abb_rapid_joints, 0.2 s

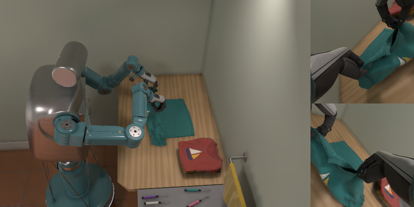R joints 86 6 -79 92 40 -88 71, 541 59 922, 1 0 -100, 99 17 1, 0, tips 15 44 122, 22 56 125, 4 54 124. L joints 37 17 -6 121 21 -107 10, 520 238 911, 0 0 -100, -99 12 0, 0, tips 16 -42 123, 21 -56 125, 4 -56 124. Torso joints 245. Base. Camera 335 -1179 2220, 11 70 -71, 99 -14 2
T_ROB_R: MoveAbsJ [86.3,6.0,-78.8,92.0,40.4,-88.3,71.1], vmax, fine, tool0;
T_ROB_R: g_MoveTo 0.0;
T_ROB_R: Set_thumb [15.4,43.6,122.2];
T_ROB_R: Set_index [21.9,55.7,124.9];
T_ROB_R: Set_middle [4.4,53.9,123.7];
T_ROB_L: MoveAbsJ [37.4,16.9,-6.1,120.8,20.5,-107.1,10.2], vmax, fine, tool0;
T_ROB_L: g_MoveTo 0.0;
T_ROB_L: Set_thumb [16.4,-41.8,123.3];
T_ROB_L: Set_index [21.0,-56.3,125.5];
T_ROB_L: Set_middle [4.0,-55.7,124.0];
Set_torso [245.2];
Set_base [0.0,0.0,0.0];

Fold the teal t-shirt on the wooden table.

T_ROB_R: MoveAbsJ [87.5,6.8,-77.3,94.9,42.5,-90.5,70.3], vmax, fine, tool0;
T_ROB_R: Set_thumb [16.5,55.6,117.2];
T_ROB_R: Set_index [20.6,45.0,120.8];
T_ROB_R: Set_middle [4.6,51.3,122.5];
T_ROB_L: MoveAbsJ [40.0,17.3,-5.5,119.8,22.9,-108.6,8.7], vmax, fine, tool0;
T_ROB_L: g_MoveTo 0.6;
T_ROB_L: Set_thumb [17.5,-55.8,117.9];
T_ROB_L: Set_index [20.6,-43.5,120.6];
T_ROB_L: Set_middle [4.4,-52.9,122.9];
Set_base [0.1,-0.1,0.0];
